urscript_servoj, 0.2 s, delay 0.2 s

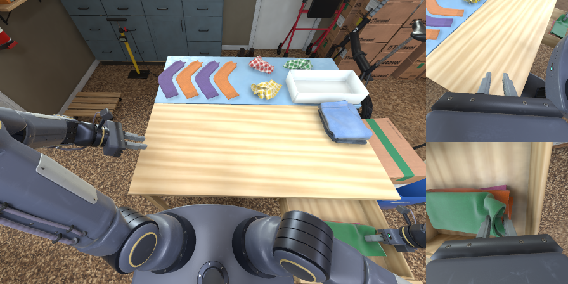R joints -59 -72 -104 78 -74 76 -46, 101 -641 740, 0 22 -97, -1 -97 -22, 26. L joints -22 12 -64 119 44 64 -133, 362 270 1010, 30 -64 -71, -91 -42 0, 25. Torso joints 528. Base. Camera 40 1 1528, 54 2 -84, 3 -100 0
servoj([-1.0230, -1.2532, -1.8171, 1.3614, -1.2923, 1.3184, -0.8031]) # right
rq_move(194) # right
servoj([-0.3874, 0.2070, -1.1208, 2.0850, 0.7637, 1.1215, -2.3181]) # left
rq_move(196) # left
set_torso([0.528])
set_base([0.000, 0.000, 0.0000])

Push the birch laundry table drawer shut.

servoj([-1.0324, -1.2553, -1.8183, 1.3442, -1.2918, 1.3244, -0.8186]) # right
rq_move(148) # right
set_base([0.000, 0.000, -0.0002])
